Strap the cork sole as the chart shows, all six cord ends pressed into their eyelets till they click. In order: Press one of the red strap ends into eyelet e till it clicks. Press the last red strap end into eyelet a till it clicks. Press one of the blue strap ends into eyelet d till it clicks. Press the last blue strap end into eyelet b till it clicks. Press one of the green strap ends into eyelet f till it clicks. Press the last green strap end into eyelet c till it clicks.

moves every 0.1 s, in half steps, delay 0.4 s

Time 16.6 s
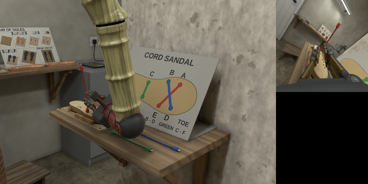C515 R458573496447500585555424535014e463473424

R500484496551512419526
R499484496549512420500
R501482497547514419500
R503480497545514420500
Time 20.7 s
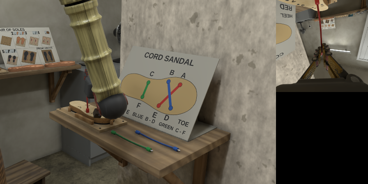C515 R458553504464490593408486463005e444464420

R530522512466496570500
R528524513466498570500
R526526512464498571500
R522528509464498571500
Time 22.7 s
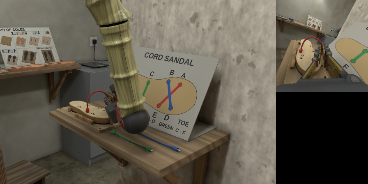C515 R474578510465508593587465535004e465474429

R497498499499500503500
hold
hold
hold
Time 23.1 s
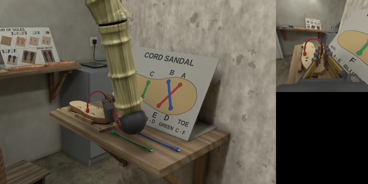C515 R472579509465509593592484536004e465473429

hold
hold
hold
hold
hold
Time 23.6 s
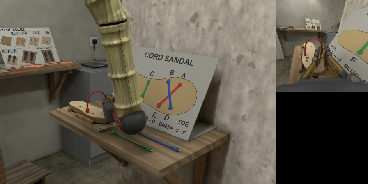C515 R472579509465509593592485536004e465473429

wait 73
R502498499502500499500
R504500500
R504502500502500499500
R504502500502500499500
R500502500
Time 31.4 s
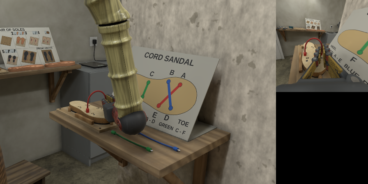C515 R472579509465509593592485536004e465473429

R499504498
R497506499
R497508497
R495510498
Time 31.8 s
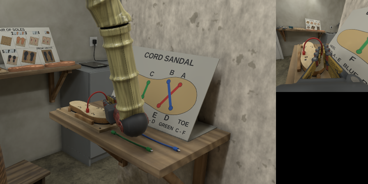C515 R474580509465508593592484536004e466475429

R495512498
R497514497
R497516499
R497518499
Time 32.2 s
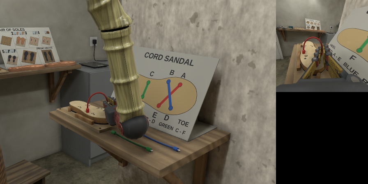C515 R474582509465508593592484536005e466477429

hold
hold
R497502499498500501500
R497496499500500500510
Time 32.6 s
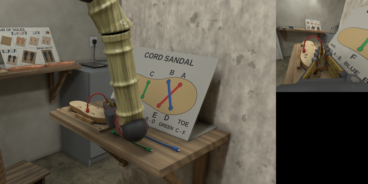C515 R473583509465507593592483536005e467479429

R495496498500500500508
R492496496
hold
R494496496
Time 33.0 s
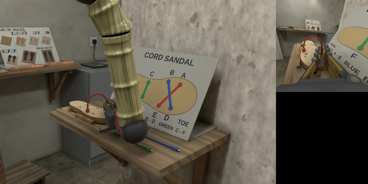C515 R474584509465506593592484536005e467480430

R501492491
R506488481497500499500
R509478471492502496500
R512466468485502495500
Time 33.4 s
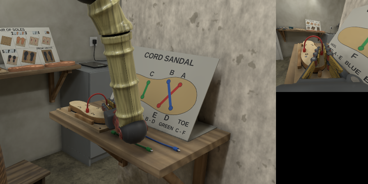C515 R473584508465506593592484536013e467479429

R511458472473504491500
R513460478464504488500
R517470483458504485500
R520484486457500486500
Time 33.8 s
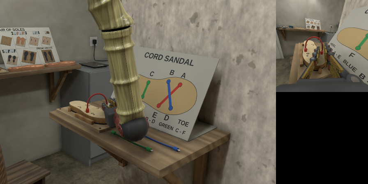C515 R474581504466510594592484535014e467476427

R520492491458490484500
R518496491460478483500
R516496492464466483500
R512498493468460482500
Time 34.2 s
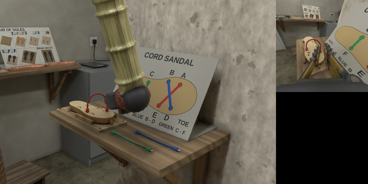C515 R477575500470535589592486536014e459457421

R510500492472454481500
R506498493473450480500
R505500492475448479500
R504500492477446479500
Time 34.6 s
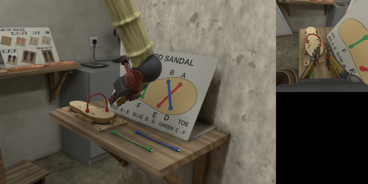C515 R481575498462560571583488554014e453447422

R503502490479442478500
R503502490481438477500
R504502488485434476500
R503502486488430474516
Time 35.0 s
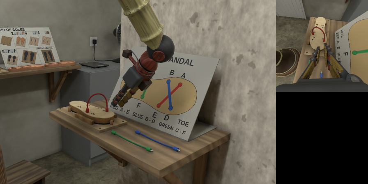C515 R484575497453576544558490581014e453446428

R505502483490426474500
R504504482495422474500
R506506481497418475500
R509506478502414476500
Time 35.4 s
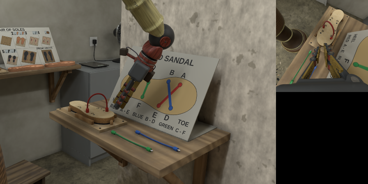C515 R485576495454587514518494598014e451447436

R511504477504412477500
R514504474510410479500
R516504475511410483500
R518506474514410486500
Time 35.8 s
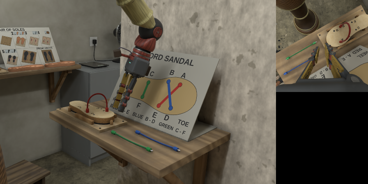C515 R487577492469595490464498593025e446447443

R521506477516410490500
R523508477517408494500
R528508479516410498500
R531508480517410500500
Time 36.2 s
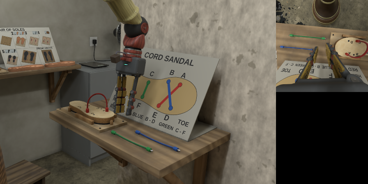C515 R490579487491598484417501555030e439442442

R532510484516412503500
R531512485515414505500
R529514487509422507500
R527516488507432506500
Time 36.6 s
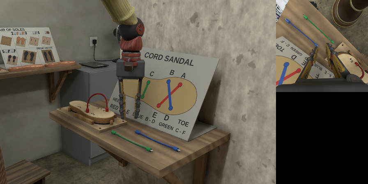C515 R495581483501600494400501495030e437438437

R524520489503450503500
R519524489503466501500
R512522491500482500500
R504516494
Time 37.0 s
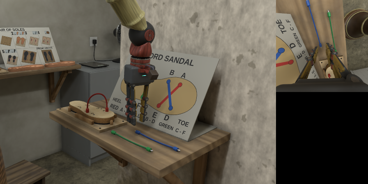C515 R502584481498600503419500442030e442440434

hold
R497500499
hold
hold
